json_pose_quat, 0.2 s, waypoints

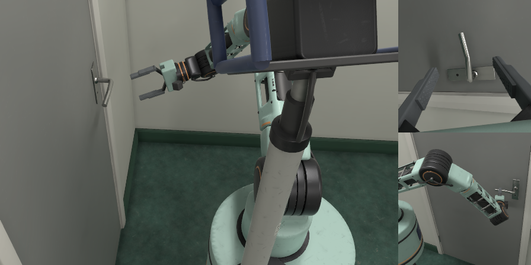R 653 -89 1046, 46 85 -25, 16 20 97, 80. Camera -241 561 1998, 48 -50 -72, -69 -72 5
{"arm": {"position": [0.653, -0.089, 1.046], "rotation": [0.138, 0.212, 0.763, 0.595], "gripper": 0.080}}

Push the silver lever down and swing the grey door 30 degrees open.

{"arm": {"position": [0.660, -0.077, 1.043], "rotation": [0.144, 0.217, 0.743, 0.616]}}
